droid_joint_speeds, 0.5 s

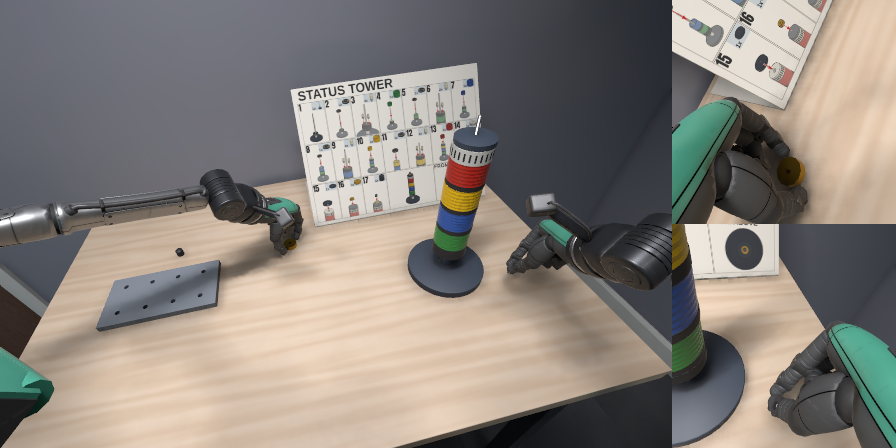R joints 70 42 -72 100 42 -56 74, 593 -66 821, 3 38 -92, 100 -7 0, 0, tips 15 39 124, 18 51 125, 6 44 68, -10 41 61, -21 40 55. L joints 79 77 -90 103 59 -39 35, 541 359 776, 0 1 -100, -100 9 0, 19, tips 15 -23 125, 15 -71 125, 6 -43 74, -10 -40 66, -21 -39 60. Torso joints 200. Base. Head 25 33. Camera 159 37 1254, 66 35 -67, 41 -91 -7

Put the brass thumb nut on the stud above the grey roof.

[0.00, 0.00, 0.00, 0.00, 0.00, 0.00, 0.00, 1.00, 0.000, 0.000, 0.000, 0.000, 0.000, 0.000, 0.000, 0.000, 0.000, 0.000, 0.000, 0.000, 0.000, 0.000, 0.000, 0.01, 0.00, -0.01, 0.00, 0.00, 0.01, 0.00, 0.93, 0.000, -0.013, 0.000, 0.000, 0.014, 0.000, 0.000, 0.000, 0.000, 0.000, 0.000, 0.000, 0.000, 0.000, 0.000, 0.001, 0.000, 0.000, 0.000, 0.00, 0.00]
